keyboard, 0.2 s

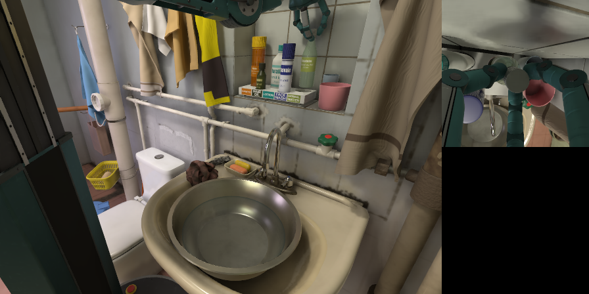R 300 -26 811, 42 88 24, 49 0 -87, 22, tips 0 -20 152, 17 10 151, -17 10 152. Base. Camera 577, -1 42 91, 100 1 0

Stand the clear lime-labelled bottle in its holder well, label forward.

> a1 f9 w1 e1 j1 x15
